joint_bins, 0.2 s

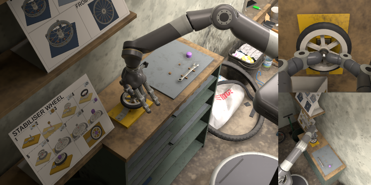R joints -19 62 35 65 -56 75 -149, 615 427 87, 0 0 -100, -100 -6 0, 6, tips 0 -17 158, 30 124 157, 0 12 160, -30 121 160. Torso joints 832. Camera -287 1280 1424, 49 -48 -73, -70 -71 0

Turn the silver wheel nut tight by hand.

111 120 92 127 167 119 195 0 128 130 127 128 123 132 128 125 127 128 122 133 128
